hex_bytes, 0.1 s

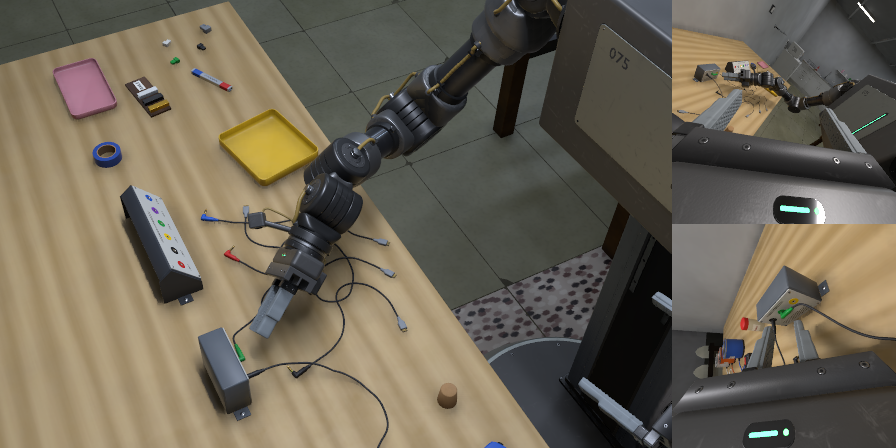R -108 1043 716, -48 46 -75, -32 71 63, 29. L 308 768 502, -64 7 76, 67 -43 60, 110. Camera 1111, 0 75 66, 100 0 0

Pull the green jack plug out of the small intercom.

803807877800800800BD3800800800800800800000
